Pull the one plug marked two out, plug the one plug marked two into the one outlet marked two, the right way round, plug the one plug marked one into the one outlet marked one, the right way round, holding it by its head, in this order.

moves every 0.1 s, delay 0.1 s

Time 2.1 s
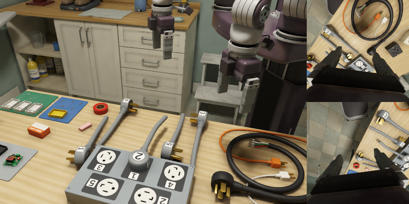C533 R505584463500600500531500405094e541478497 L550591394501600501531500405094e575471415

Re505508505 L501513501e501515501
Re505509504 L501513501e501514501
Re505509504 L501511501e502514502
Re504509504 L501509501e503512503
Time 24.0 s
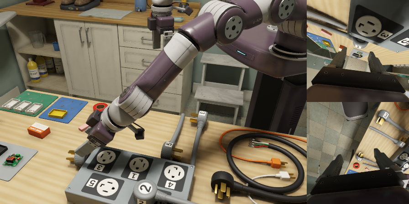C533 R505584463500600500531500405094e545484501 L448621388434573520482512402066e537540403

hold
L501499501
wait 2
L500501501
L499504501
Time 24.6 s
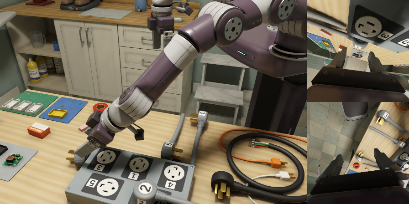C533 R505584464501600500531500405094e545484501 L448622388434572520483512402066e537540403

L496508502
L494511502
L494513502
L495512502499500500500
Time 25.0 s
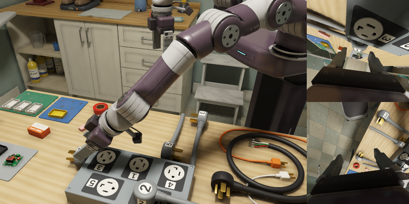C533 R505584464500600500531500405094e545484501 L446625388434573520482512402066e536546404

L496510502
L497508502500500500500
L499505502
L500503501
